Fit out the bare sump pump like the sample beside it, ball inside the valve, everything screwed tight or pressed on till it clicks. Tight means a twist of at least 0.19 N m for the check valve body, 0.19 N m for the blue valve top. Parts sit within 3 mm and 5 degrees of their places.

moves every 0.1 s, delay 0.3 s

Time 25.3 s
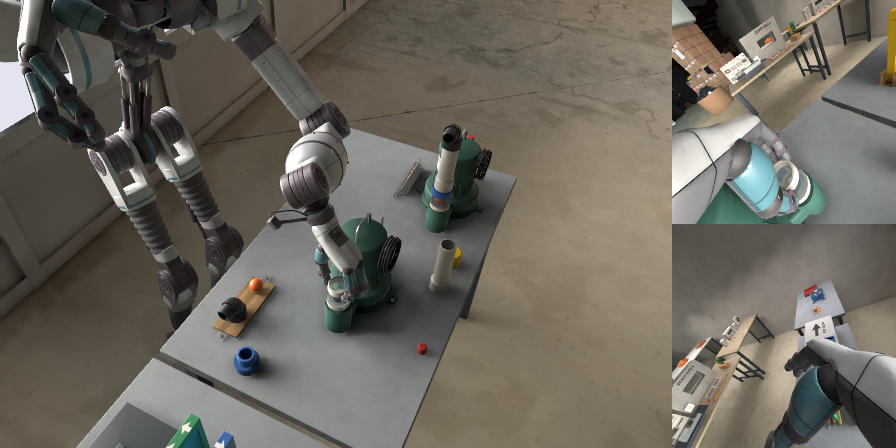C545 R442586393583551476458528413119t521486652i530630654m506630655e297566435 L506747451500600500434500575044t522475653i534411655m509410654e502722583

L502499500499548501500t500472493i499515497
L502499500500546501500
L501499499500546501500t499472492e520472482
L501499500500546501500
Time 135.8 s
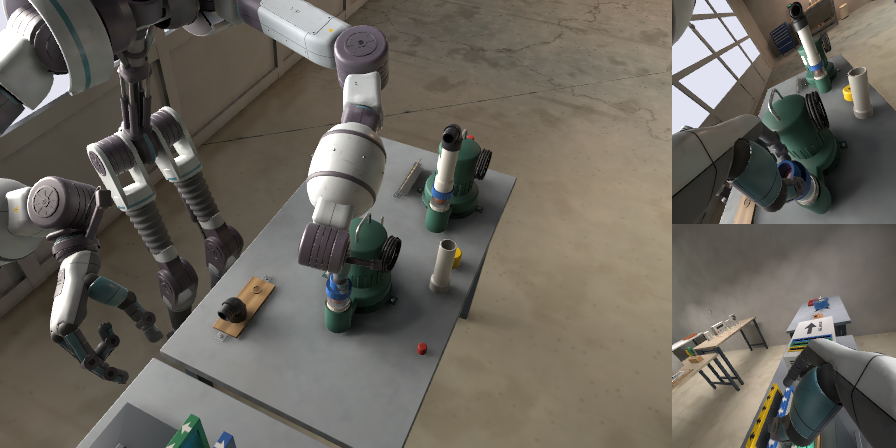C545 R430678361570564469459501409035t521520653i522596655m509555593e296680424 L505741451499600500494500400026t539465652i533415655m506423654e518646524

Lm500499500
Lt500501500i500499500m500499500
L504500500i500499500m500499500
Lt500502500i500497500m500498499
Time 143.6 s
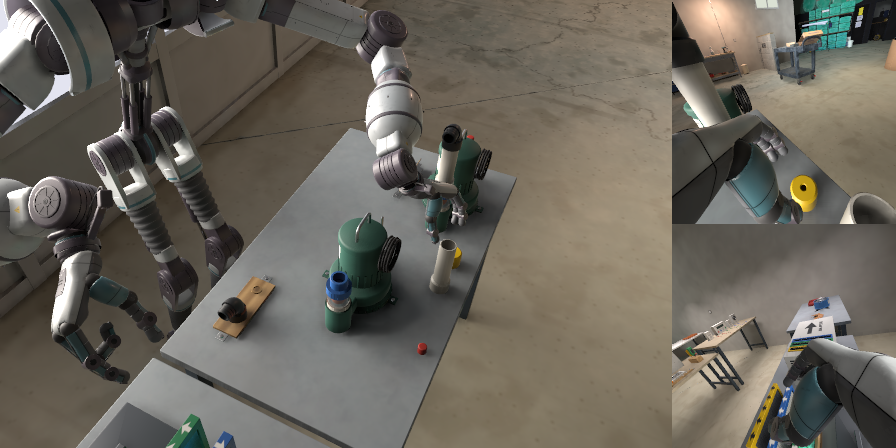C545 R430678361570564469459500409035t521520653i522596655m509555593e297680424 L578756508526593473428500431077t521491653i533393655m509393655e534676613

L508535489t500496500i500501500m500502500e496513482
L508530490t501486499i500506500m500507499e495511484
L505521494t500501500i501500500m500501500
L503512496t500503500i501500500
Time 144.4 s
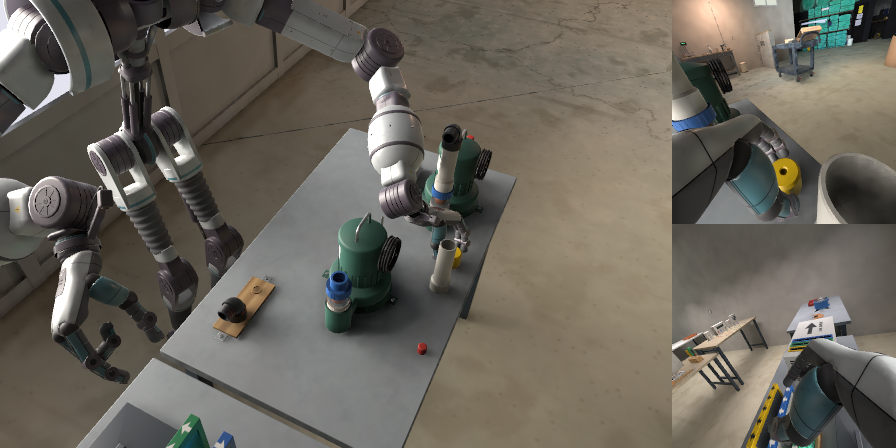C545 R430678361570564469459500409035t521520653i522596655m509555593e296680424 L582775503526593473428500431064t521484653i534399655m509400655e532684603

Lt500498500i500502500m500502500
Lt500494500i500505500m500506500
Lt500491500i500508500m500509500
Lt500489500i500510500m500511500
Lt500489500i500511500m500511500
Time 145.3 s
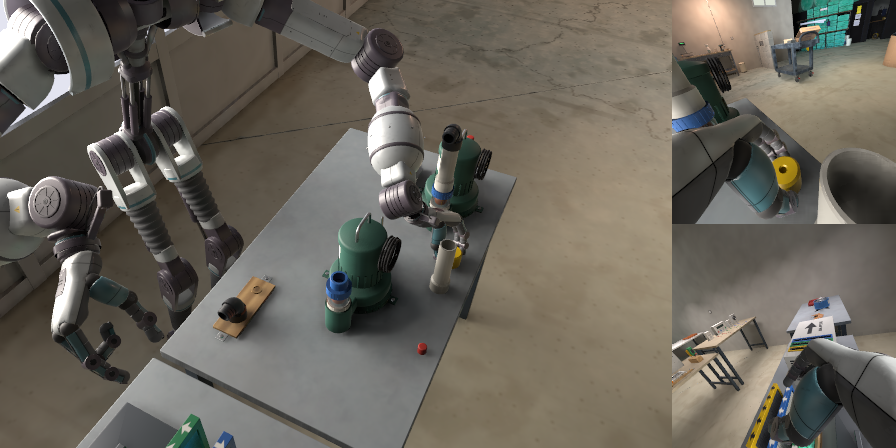C545 R430678361570564469459500409035t521520653i522596655m509555593e296680424 L582775503525593473427500431047t522477654i534409655m509410655e532684603

Li499506499
L500499500t501485498i500508499m500508498
L499496500
L498491500500501500500
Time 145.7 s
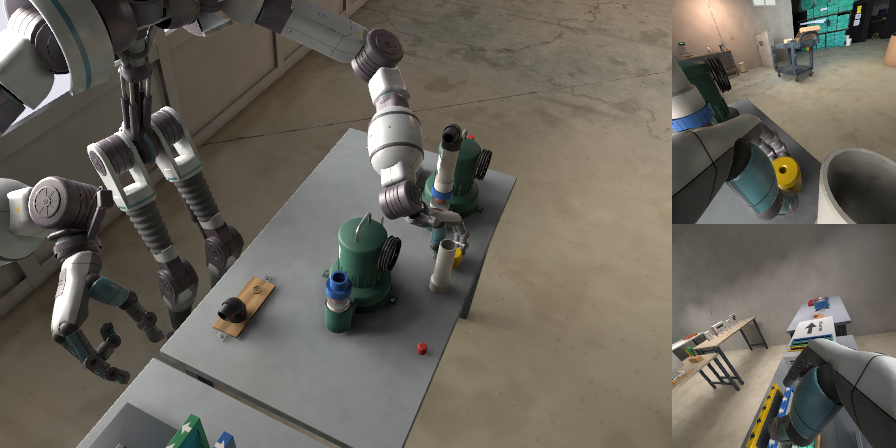C545 R430678361570564469459500409035t521520653i522596655m509555593e296680424 L582775503525593473427500431046t521476653i533409655m509409654e532684603

L494482501500503500500
L489474502500505500500
L483465503500508500500e507481521
L476460503500511500500e507477524
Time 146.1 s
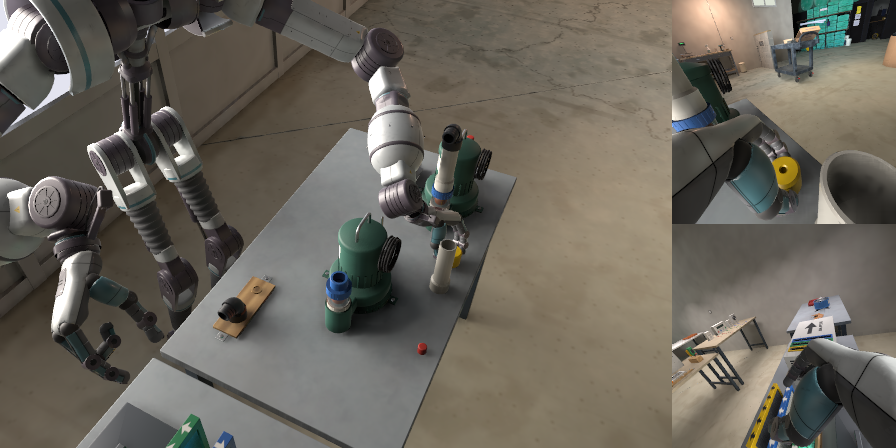C545 R430678361570564469459500409035t521520653i522596655m509555593e296680424 L581773502525593473427500432046t521476653i534410655m509410654e532682605

L470457505500513500500e506477528
L466458505500514500500e504479528
L462460506500514501500e503480527
L460461505500514501500e502481525
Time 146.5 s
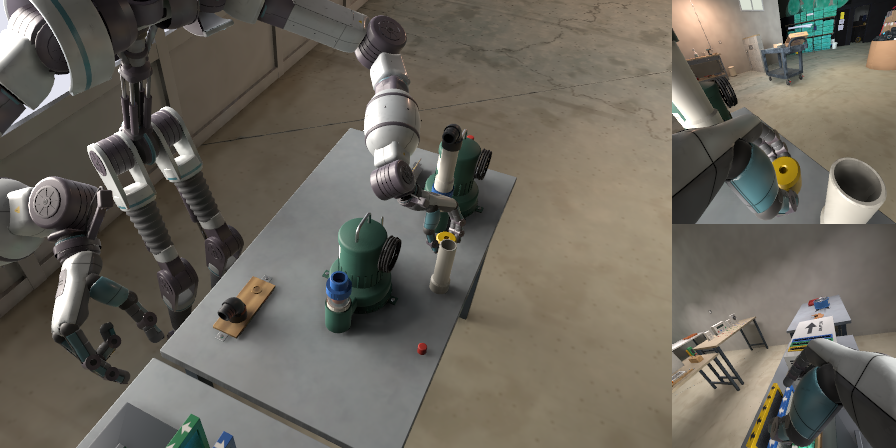C545 R430678361570564469459500409035t521520653i522596655m509555593e296680424 L573759503522593470419500441046t521476653i534410655m509410654e535674614

L458465505500514501500e501483523
L456469505500515501500e499487520
L456475505500514501500e499489517
L458484505500512500500e499492514
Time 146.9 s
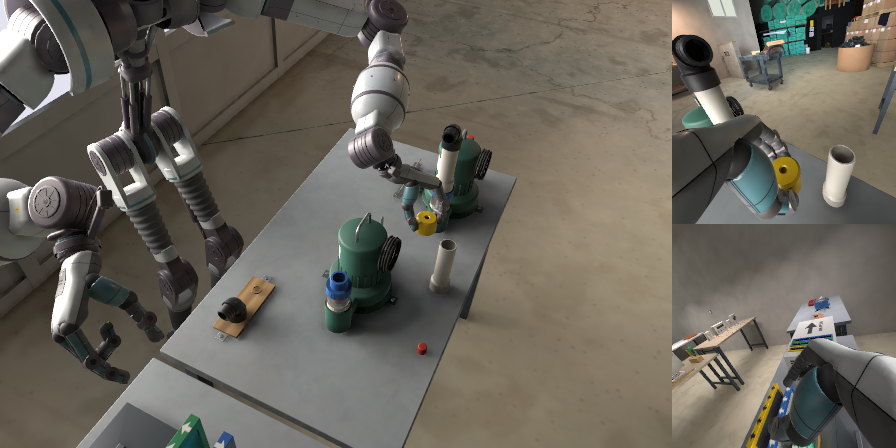C545 R430678361570564469459501409035t521520653i522596655m509555593e296680424 L558742505516593466409500458046t521476653i534410655m509410654e535667625

L465493504500510501500
L475499503500508501500
L485503502
L493505501500502500500
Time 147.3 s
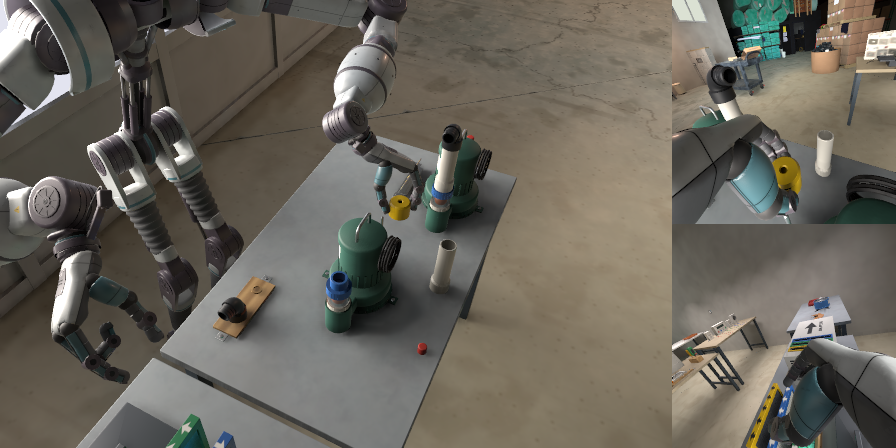C545 R430678361570564469459500409035t521520653i522596655m509555593e296680424 L540733507510593464403501475046t521476653i534410655m509410654e535664630

hold
L499502499
L499500499500500501500
hold
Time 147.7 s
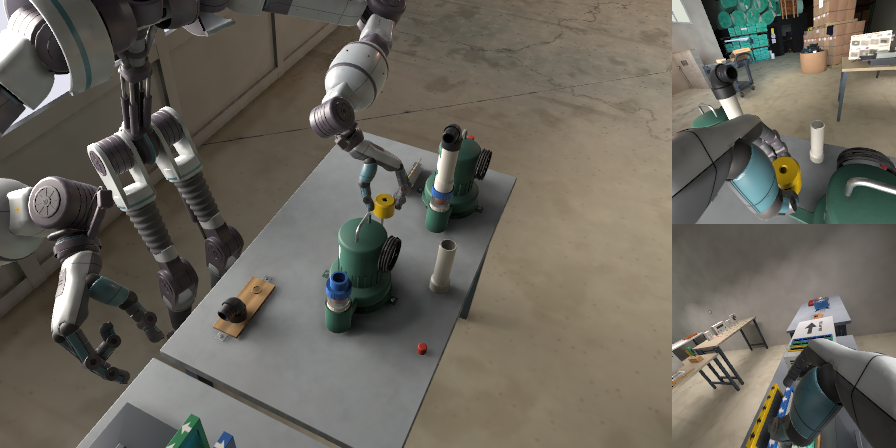C545 R430678361570564469459500409035t521520653i522596655m509555593e296680424 L534734508507593463402500481046t521476653i534410655m509410654e534665631

Lt502485497i498508498
hold
hold
L500501501
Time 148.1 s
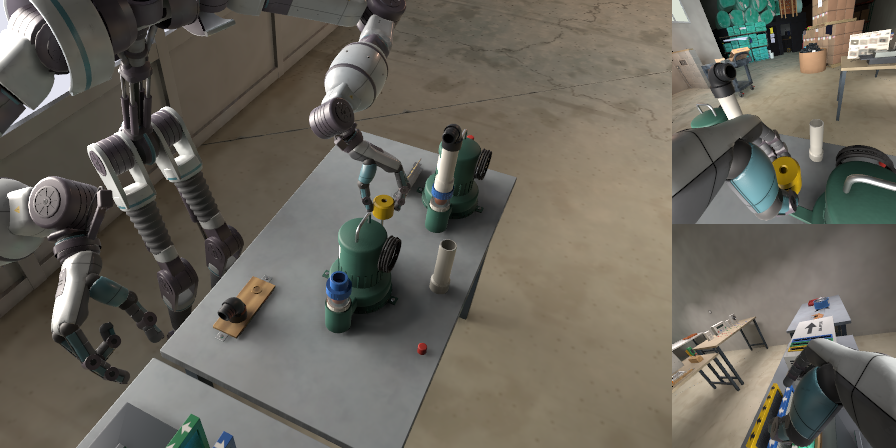C545 R430678361570564469459500409035t521520653i522596655m509555593e296680424 L534734508507593463402499481046t521476653i534410655m509410654e534665631

L501503501
L500506501
L500507501
L500508501500500501500
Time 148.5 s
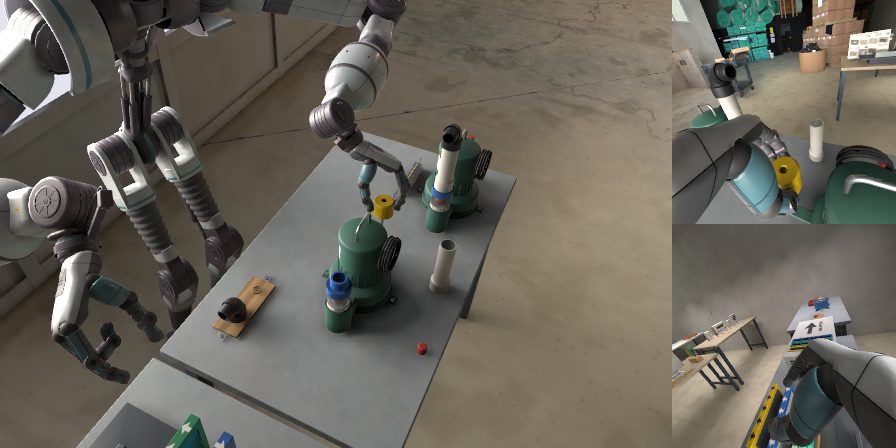C545 R430678361570564469459500409035t521520653i522596655m509555593e296680424 L534735508507593463402499481046t522476653i533410654m509410654e534665632

L500509500
L500508500
L500506500
hold
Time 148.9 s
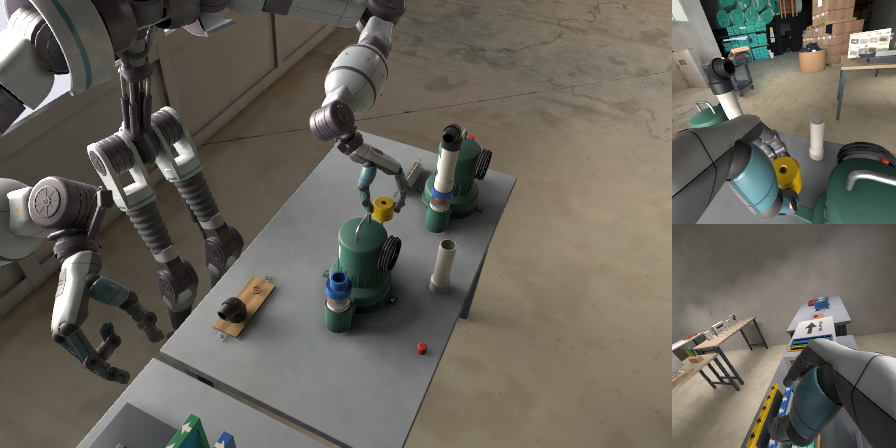C545 R430678361570564469459500409035t521520653i522596655m509555593e296680424 L534738508506593463402499481046t522476653i533410654m509410654e533666632

L500501500
hold
hold
L500506500
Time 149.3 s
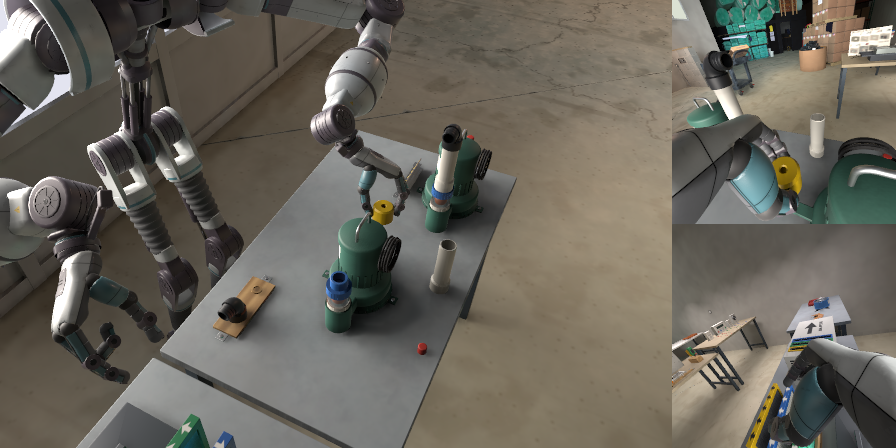C545 R430678361570564469459500409035t521520653i522596655m509555593e296680424 L534740508506593463402499481046t522476653i533410654m509410654e533667632

L500513500e500502498
L500523500e499507497
L501530500e497511496
L500538501e496516496
L500540500t500485498i500507499e495516495
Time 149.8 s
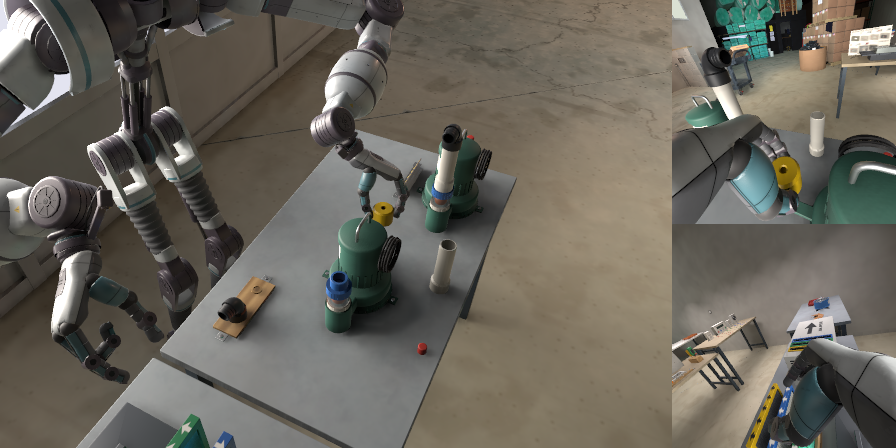C545 R430678361570564469459500409035t521520653i522596655m509555593e296680424 L534743508506593463402499481046t522476653i533410654m509410654e533668631

L499538501e495516495
L501531500e496513495
L500524501e497510497
L500516500e498507497
